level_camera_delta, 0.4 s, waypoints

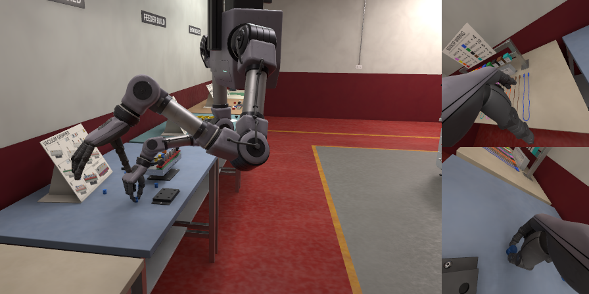R -356 589 1462, 1 100 0, -66 0 -75, 3, tips 13 33 124, 21 59 125, 5 43 69, -11 40 61, -27 38 55. L -287 279 871, 0 100 0, 96 0 29, 96, tips 15 12 123, 26 -105 124, 5 -106 125, -16 -106 122, -40 -102 103. Base. Camera 615, 0 24 97, 100 -1 0

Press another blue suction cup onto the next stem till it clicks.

R518447569500547500497t504516495i499485494m500500495r500501496l500501497 L500500500i500500500m500500500 B500500500
